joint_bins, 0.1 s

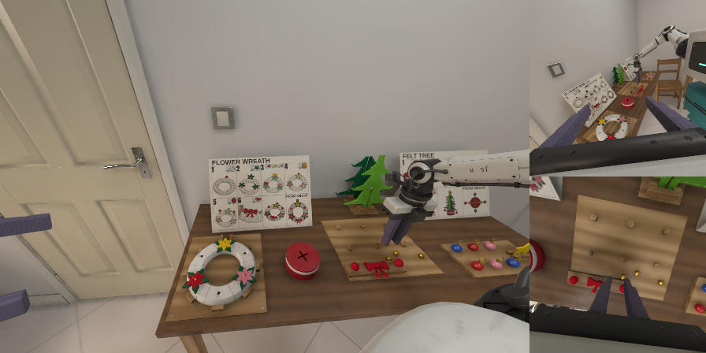R joints 34 113 -67 95 -71 58 10, 244 -637 877, 2 0 -100, -48 -87 -1, 28. L joints 42 36 -8 107 -68 86 -38, 437 97 1164, 3 -96 -28, -100 -2 -3, 128. Torso joints 371. Base. Head -36 30. Camera 143 -53 1365, 70 -51 -50, -59 -81 0

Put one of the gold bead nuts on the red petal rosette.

126 123 123 124 128 122 126 55 128 128 128 128 128 128 128 255 128 128 128 128 128 128
